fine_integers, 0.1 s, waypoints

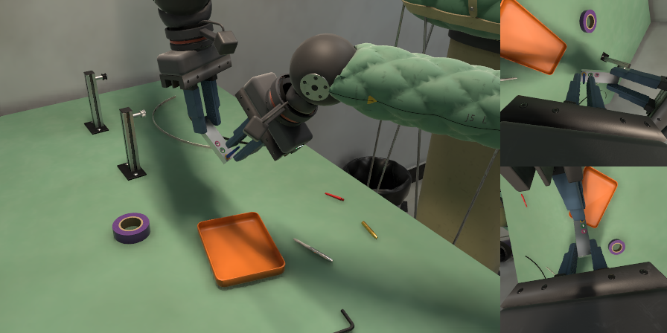R 748 -48 196, -4 16 -99, 97 26 0, 24. L 736 17 172, 17 -64 -75, 3 -76 65, 13. Camera 1158 562 563, -54 -66 -53, -77 64 -1
74786,-4761,19578,-18315,-23857,-1456,2435,73572,1736,17191,24245,1099,1894,1325

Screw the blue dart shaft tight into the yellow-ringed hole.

74827,-4745,19583,-18256,-23847,-1449,63,73630,1659,17146,22229,9629,-1371,1325
